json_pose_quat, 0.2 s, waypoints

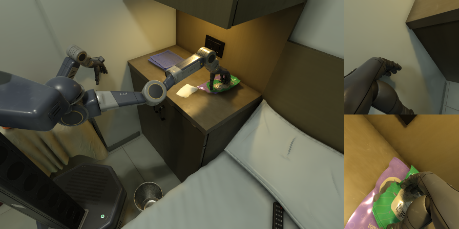R 527 -759 815, -7 -12 -99, 76 -65 2, 81, tips 15 -1 124, 21 94 126, 4 94 125, -12 95 122, -28 96 106. L 529 -76 797, 0 0 -100, -100 0 0, 96, tips 15 12 123, 21 -106 124, 4 -106 125, -13 -107 122, -28 -104 102. Camera -321 -631 1417, 69 10 -72, 14 -99 0
{"right": {"position": [0.527, -0.759, 0.815], "rotation": [0.039, 0.907, 0.415, -0.058], "gripper": 0.081, "thumb": [0.015, -0.001, 0.124], "index": [0.021, 0.094, 0.126], "middle": [0.004, 0.094, 0.125], "ring": [-0.012, 0.095, 0.122], "little": [-0.028, 0.096, 0.106]}, "left": {"position": [0.529, -0.076, 0.797], "rotation": [0.000, 0.707, -0.707, -0.002], "gripper": 0.096, "thumb": [0.015, 0.012, 0.123], "index": [0.021, -0.106, 0.124], "middle": [0.004, -0.106, 0.125], "ring": [-0.013, -0.107, 0.122], "little": [-0.028, -0.104, 0.102]}}

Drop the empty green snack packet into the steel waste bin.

{"right": {"position": [0.527, -0.759, 0.809], "rotation": [0.039, 0.906, 0.418, -0.058], "index": [0.021, 0.095, 0.126], "little": [-0.028, 0.097, 0.107]}, "left": {"position": [0.528, -0.076, 0.798], "rotation": [0.000, 0.707, -0.707, -0.001]}}
